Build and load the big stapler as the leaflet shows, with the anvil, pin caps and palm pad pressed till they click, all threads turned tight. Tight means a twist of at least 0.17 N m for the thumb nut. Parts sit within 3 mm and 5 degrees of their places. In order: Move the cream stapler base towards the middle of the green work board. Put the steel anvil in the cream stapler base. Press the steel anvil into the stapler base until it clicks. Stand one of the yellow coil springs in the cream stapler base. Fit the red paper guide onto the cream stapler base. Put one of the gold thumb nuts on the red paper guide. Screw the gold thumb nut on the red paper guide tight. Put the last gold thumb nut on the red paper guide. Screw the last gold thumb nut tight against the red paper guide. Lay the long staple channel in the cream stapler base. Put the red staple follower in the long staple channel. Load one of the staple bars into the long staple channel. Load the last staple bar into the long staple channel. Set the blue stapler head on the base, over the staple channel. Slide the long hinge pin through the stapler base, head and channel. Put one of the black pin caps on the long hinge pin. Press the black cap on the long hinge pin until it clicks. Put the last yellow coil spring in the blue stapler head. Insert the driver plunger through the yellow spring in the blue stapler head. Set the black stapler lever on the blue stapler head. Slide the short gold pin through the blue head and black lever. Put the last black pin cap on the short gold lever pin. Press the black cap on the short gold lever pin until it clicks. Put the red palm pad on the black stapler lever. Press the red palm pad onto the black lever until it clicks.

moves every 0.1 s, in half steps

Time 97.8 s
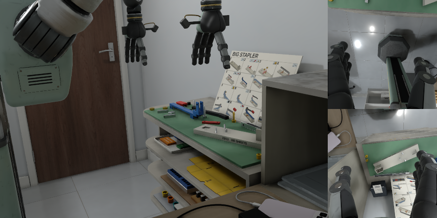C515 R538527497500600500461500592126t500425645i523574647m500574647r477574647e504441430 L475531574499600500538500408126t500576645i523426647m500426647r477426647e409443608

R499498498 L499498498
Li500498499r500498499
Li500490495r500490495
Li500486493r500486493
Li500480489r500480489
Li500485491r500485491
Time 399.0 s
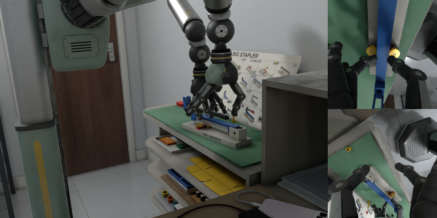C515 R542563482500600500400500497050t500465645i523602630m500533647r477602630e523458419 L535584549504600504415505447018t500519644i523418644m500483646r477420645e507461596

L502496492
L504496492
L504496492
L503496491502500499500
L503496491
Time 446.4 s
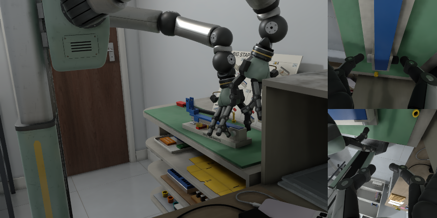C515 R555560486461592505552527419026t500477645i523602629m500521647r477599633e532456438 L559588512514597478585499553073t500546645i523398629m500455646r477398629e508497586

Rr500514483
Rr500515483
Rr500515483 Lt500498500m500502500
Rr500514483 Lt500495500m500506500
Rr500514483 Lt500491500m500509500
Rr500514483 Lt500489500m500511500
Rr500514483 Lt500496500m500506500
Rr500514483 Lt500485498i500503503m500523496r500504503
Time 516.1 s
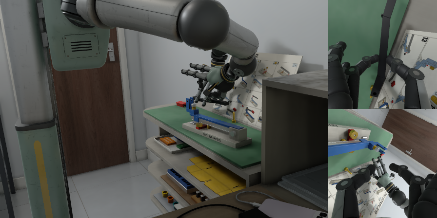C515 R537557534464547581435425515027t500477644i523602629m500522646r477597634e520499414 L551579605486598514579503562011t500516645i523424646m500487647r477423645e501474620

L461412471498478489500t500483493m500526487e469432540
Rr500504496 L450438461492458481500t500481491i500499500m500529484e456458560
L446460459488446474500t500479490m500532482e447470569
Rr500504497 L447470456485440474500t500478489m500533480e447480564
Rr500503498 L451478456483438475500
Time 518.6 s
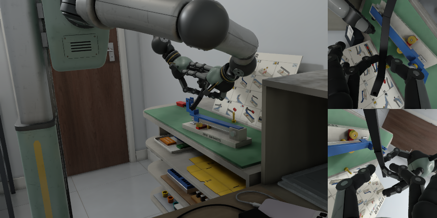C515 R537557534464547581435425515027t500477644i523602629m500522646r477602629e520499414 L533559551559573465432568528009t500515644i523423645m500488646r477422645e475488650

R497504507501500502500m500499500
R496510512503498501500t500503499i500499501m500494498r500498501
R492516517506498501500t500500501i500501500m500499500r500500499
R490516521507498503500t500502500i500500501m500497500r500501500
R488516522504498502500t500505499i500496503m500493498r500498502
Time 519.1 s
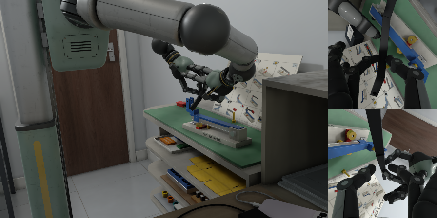C515 R536560537462544582436424511024t500478645i523603628m500519646r477601630e522502416 L533559551559573465432568528009t500515644i523423645m500488646r477422645e475488650

R488514522t500500501i500499501m500501500r500501500
R489510519t500499500i500501499m500503501
R491506516t500498501
hold
hold
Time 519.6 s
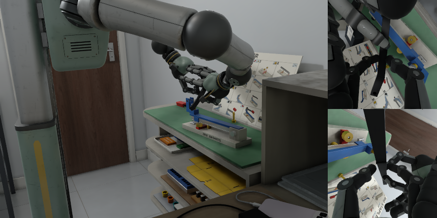C515 R534563541462543582437423511023t500478645i523601631m500519646r477603629e523504420 L533559551559573465432568528009t500515644i523423645m500488646r477422645e475488650

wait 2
Rt500502500m500499500
Rt500506500m500495500
hold
Rt500506500m500495500
Rt500506500m500495500
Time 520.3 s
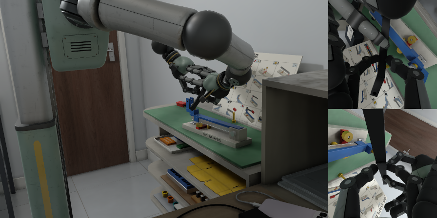C515 R534563541462543582436424511016t500482645i523601631m500516647r477602629e523504419 L533559551559573465432568528009t500515644i523423645m500488646r477422645e475488650

Rt500506500m500495500
Rt500501500m500499500
Rt500508496i500500499m500487494r500499501
Rt500516492i500497502m500474487r500496504
Rt500522488i500495504m500466480r500493506
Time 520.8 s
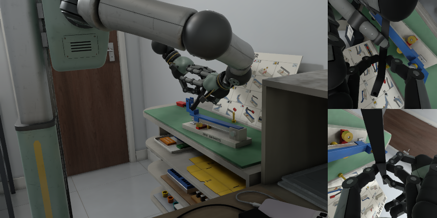C515 R534563541462543582436424511009t500487645i523598633m500513646r477601630e523504419 L533559551559573465432568528010t500515644i523423645m500488646r477422645e475488650

Ri500495504m500467481r500493506
Rt500522489i500496503r500493505
Rt500521489i500497502r500493505
hold
Ri500499500r500493504
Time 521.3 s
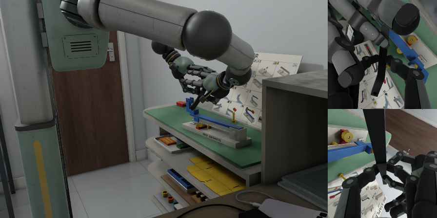C515 R534563541462543582436424511008t500487644i523588641m500513646r477591639e523504420 L533559551559573465433568528010t500515644i523423645m500488646r477422645e475488650

hold
Rr500495503 Lt500484493m500526487
Rr500495503 Lt500494498m500509497
Lt500501500m500500501
Lm500499500
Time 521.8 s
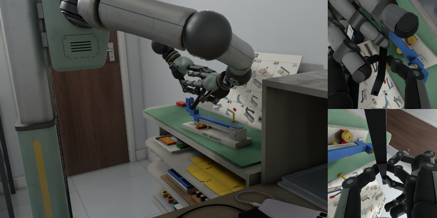C515 R534563541462543582436424511008t500487644i523584643m500513646r477584643e523504420 L533559551559573465432568528011t500516645i523423645m500487647r477422645e475488650

hold
Lt500500499m500500499
Lt500502499m500498499
Lt500507500i500492496m500493499r500492496
Lt500507500i500486492m500493499r500484491
Lt500504500i500486492m500495500r500483490
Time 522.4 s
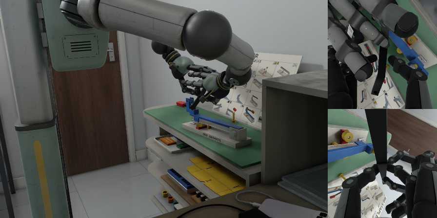C515 R534563541462543582436424511007t500487644i523584643m500513646r477582644e523504419 L533559551559573465432568528021t500521644i523419643m500482646r477419643e475488650

L496496501t500501500i500487492r500484490
L486484507i500490493r500490493
L476468514i500492494r500493495
L471446522i500493495
L470430534501500502500r500498498e469442525
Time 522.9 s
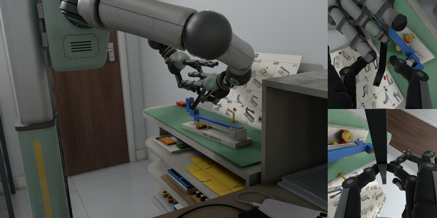C515 R534563541462543582436424511007t500487644i523584643m500513646r477582644e523504419 L529553554559573465433568528027t500523645i523400631m500479646r477399631e472484653

Re505494504 L464438562507500510500e447434533
L459458587512500521500i500499499e431442537
L460474599518500531500e438446529
L460486599523500538500r500497497
R504494495500496493500 L463492596525500541500
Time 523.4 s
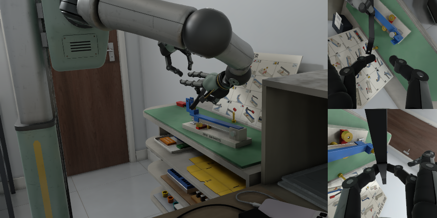C515 R534563541462543582436424511007t500487644i523584643m500513646r477582644e523503420 L518543576543587475421549536027t500523645i523397629m500479646r477399631e457469660

R509488492498492482500 L464496594526500543500e493464497
R509486492493486468500 L464504591526500543500e506450487
R506488498488478457500 L464512594525500541500e510440479
R507488503487470448500 L464528594522500536500e506450484
R505488504485464445500 L465548588517500529500e505472489
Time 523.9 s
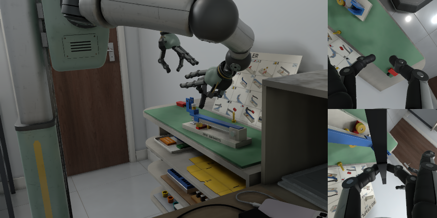C515 R537561540465560572415448502007t500487644i523584643m500513646r477582644e528495423 L508546602507600495410509542027t500523645i523397629m500479646r477399631e455456658

R506488506483458446500 L473564568511500517500e501506502
R506490506482456447500 L483568543e500528507
R506490506481454450500 L489558519
R503492505480452456500 L494542506
R503494505480454463500 L499522498
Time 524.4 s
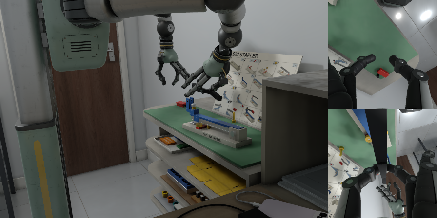C515 R539559542474584547406490467007t500488644i523584643m500513646r477582644e536480437 L504561613500600500409500542027t500523645i523397629m500479646r477399631e455461659

R505498504485460469500 L498506497
R504506502489474481500
R502514499494488492500
R499512498498496497500
hold
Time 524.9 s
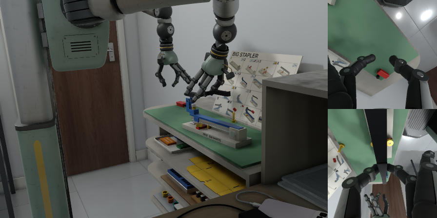C515 R540561542480592535414500448007t500488644i523584643m500513646r477582644e538475447 L504562613500600500409500543027t500523645i523397629m500479646r477399631e455461659

Rm500467480
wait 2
R499498498
L501498497
R499498496
hold
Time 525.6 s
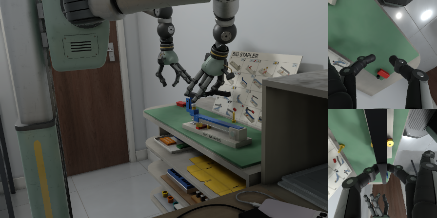C515 R540561542480592534414501448007t500488644i523584643m500513646r477582644e538475447 L504562612500600500409500542027t500523645i523397629m500479646r477399631e455461659

L498498497
hold
hold
R501500497499498503500
R503502498501496504500
R502502499501496504500
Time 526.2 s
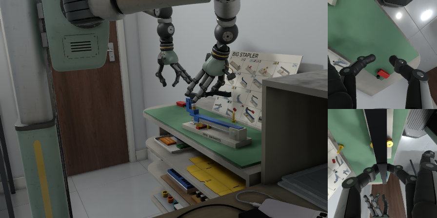C515 R541562542478591534415499448007t500488644i523584643m500513646r477582644e538475447 L504562612500600500409500543027t500523645i523397629m500479646r477399631e456461659

R501500497501498504500
hold
hold
hold
R499500498
R499502498
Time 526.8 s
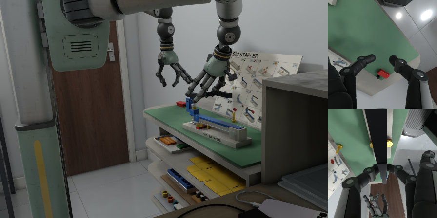C515 R541562542476591534416497446007t500488644i523584643m500513646r477582644e539476447 L504562612500600500409500543027t500523645i523397629m500479646r477399631e456461659

R499502498
R497502499
R497502499
R499502498
R499502498
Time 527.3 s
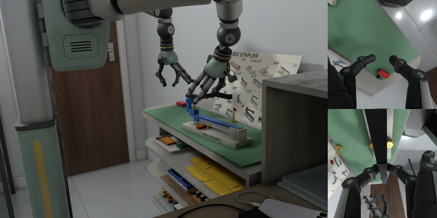C515 R541563542476591534416497446007t500488644i523584643m500513646r477582644e539476448 L504562612500600500409500542027t500523645i523397629m500479646r477399631e456461659

R498504497
R498504497499500503500
R499506498
R497506499500500500500
R497506499
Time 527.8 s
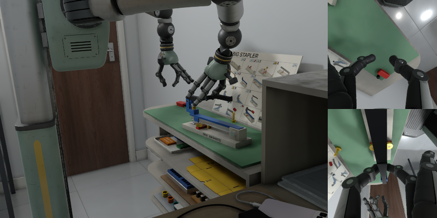C515 R541565542475591534416496446007t500488644i523584643m500513646r477582644e539477448 L504562612500600500409500542027t500523645i523397629m500479646r477399631e456461659

R499506498e502500503
R499508498e502496506
R499508498e502498506
R499506498e501506504
R498504497
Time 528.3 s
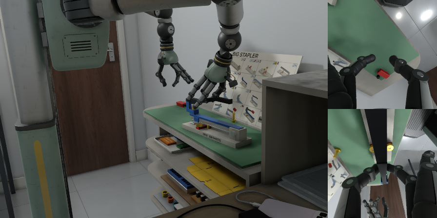C515 R541567542475591534416497446007t500488644i523584643m500513646r477582644e539477449 L504562612500600500409500542027t500523645i523397629m500479646r477399631e456461659

hold
hold
hold
R499502498504500502500
R501506497509500506500
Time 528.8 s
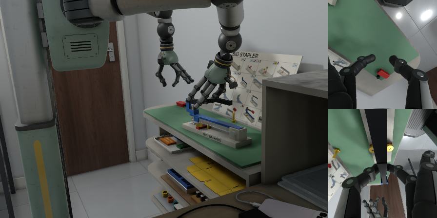C515 R541568542474590535416497446007t500488644i523584643m500513646r477582644e539478448 L504562612500600500409500543027t500523645i523397629m500479646r477399631e456461659

R501510494511500509500
R501512494514500510500
R500514493516500509500
R501512494516500509500
R501514494516500509500
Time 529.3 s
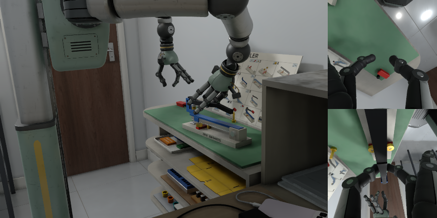C515 R542572541466582546416496446007t500488644i523584643m500513646r477582644e537484442 L504562612500600500409500542027t500523645i523397629m500479646r477399631e456461659

R499514496517500511500t500520490m500466479
R499514496517500511500
R499512498516500509500
R499510498512500507500
R499508498509500503500
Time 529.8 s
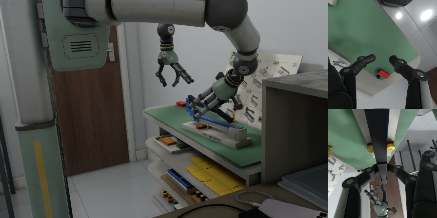C515 R542576540460572556416496445007t500487644i523584643m500513646r477582644e535491438 L504562612500600500409500542027t500523645i523397629m500479646r477399631e456461659

hold
R499498498503500501500
hold
hold
R497500499t500515493i500504498m500473486
R497500499498500501500t500505498i500501499m500490496
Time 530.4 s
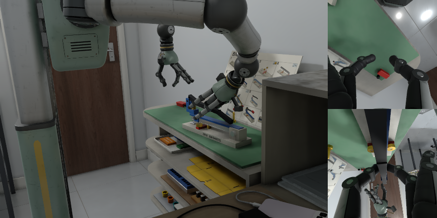C515 R542576540459571558416497445007t500487644i523584643m500513646r477582644e535492438 L504562612500600500409500542027t500523645i523397629m500479646r477399631e456461659

R497498499t500499500i500499500m500500501
Ri500499501m500501500
hold
Rt500499500m500500499
Rt500497500i500502499m500502499r500504498
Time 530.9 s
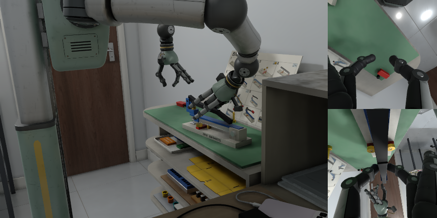C515 R542576540459571557416496445012t500485645i523585643m500515647r477582644e535492438 L504562612500600500409500543027t500523645i523397629m500479646r477399631e456461659

Rt500494500i500508495m500505500r500509494
Rt500494500i500512491r500514491
R499496498t500496500i500508494m500502500r500514490
R501478494i500511491r500511492
R502454492i500511491r500507494
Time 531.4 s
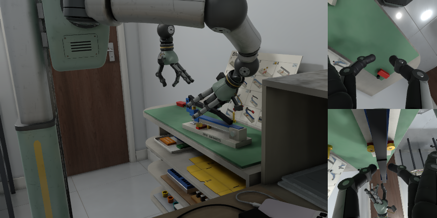C515 R542575540459571557416496445022t500479645i523592638m500519647r477596635e535491438 L504562612500600500409500543027t500523645i523397629m500479646r477399631e456461659

R503426493i500509493
R503408498501498497500i500507494r500502498
R509402513501492487500r500504497
R518406527502484474500i500502498e510438522
R524426537504472459500r500502498e512432540
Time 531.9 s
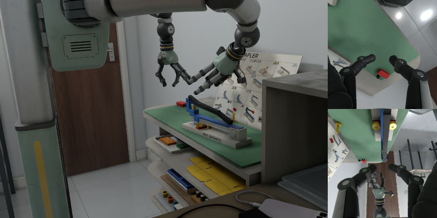C515 R545551542463574556420505441022t500479645i523602629m500519646r477602630e535479436 L504562612500600500409500542027t500523645i523397629m500479646r477399631e456461659

R525452538502464448500r500501499e513438549
R525470538501460444500e510446555
R527480540500458445500e509448557
R525488538497456445500
R527492540494454444500
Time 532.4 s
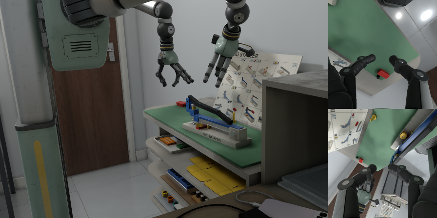C515 R553543553485587546459537417022t500479645i523603629m500519646r477603629e538463450 L504562612500600500409500542027t500523645i523397629m500479646r477399631e456461659

R525498538491454446500
R525500538486452447500
R527504537485452448500
R524510537482452452500
R523518535479452454500
